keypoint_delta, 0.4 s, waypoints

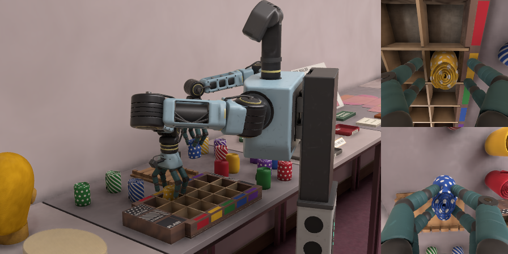R 8 592 2013, 0 100 1, 72 1 -70, 15, tips 19 -15 132, 19 17 132, -19 15 132, -19 -18 132. L -78 644 1628, 0 100 0, -77 0 64, 66, tips 19 41 131, 19 -41 131, -19 -40 131, -19 41 131. Base. Camera 1536, 0 25 97, 100 2 0

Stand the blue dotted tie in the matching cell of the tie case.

R502489360512501489490501508t500505499i500492498m500492498r500506498 L460455521491499497522499530t500500500i500500500m500499500r500500500 B500500500
